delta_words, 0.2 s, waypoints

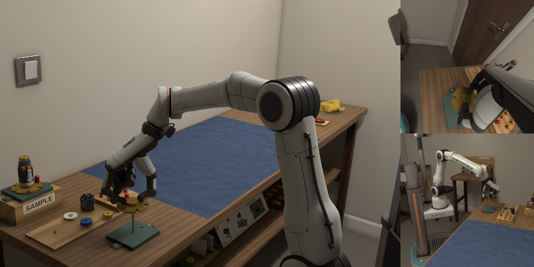R -164 601 1144, 13 99 -11, -98 11 -16, 15, tips 25 41 155, 25 90 156, 9 64 89, -14 61 79, -31 60 72. Base. Camera 703, 1 33 95, 100 -3 0

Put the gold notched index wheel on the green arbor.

R down 30 away 1 tipaway 0 close 15t501521489i503482491m500499500r499500500l501500500 B500500500
